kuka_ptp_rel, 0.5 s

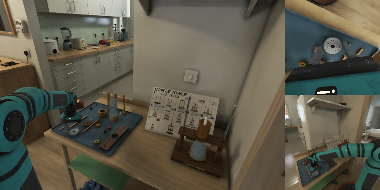R joints -10 -6 122 0 64 -1, 547 82 31, 0 0 -100, -18 98 0, 66. Base. Camera -217 -338 676, 90 -1 -44, 1 -100 4

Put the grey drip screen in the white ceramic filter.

PTP_REL {A1 0.02, A2 0.06, A3 0.00, A4 -0.01, A5 0.01, A6 -0.52}
GRIP(46.5)
